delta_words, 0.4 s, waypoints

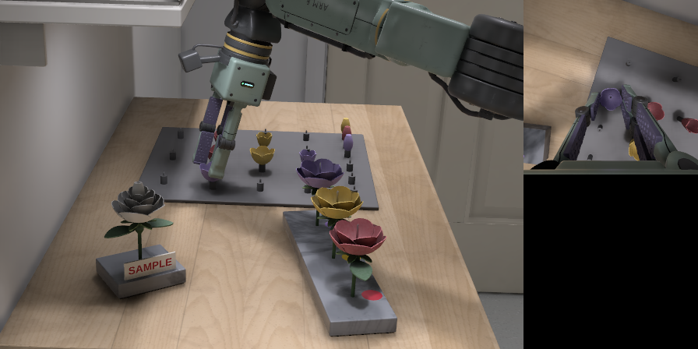R -53 427 1121, -26 96 -8, -28 0 96, 35. Base. Camera 1327, 1 37 93, 100 -3 0

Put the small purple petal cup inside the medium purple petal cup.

R up 5 tipaway 0 close 2 B500500500
